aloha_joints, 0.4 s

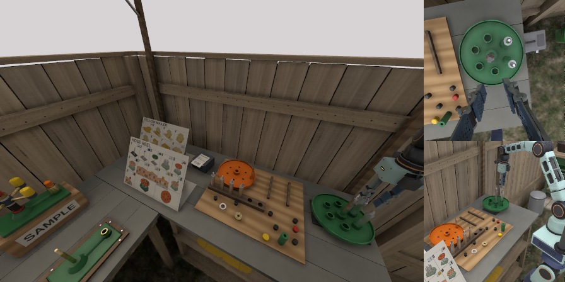R joints 9 35 2 76 -1 67 -25, 605 -77 244, 2 -1 -100, 31 -95 1, 36. Torso joints 423. Base. Camera -12 191 727, 64 52 -57, 63 -77 0
[0.151, 0.619, 0.032, 1.333, -0.024, 1.168, -0.433, 0.26, 0.423, 0.000, 0.000, 0.000]

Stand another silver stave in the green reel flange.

[0.033, 0.479, 0.069, 1.594, -0.039, 1.059, -0.344, 0.26, 0.423, 0.000, 0.000, 0.000]
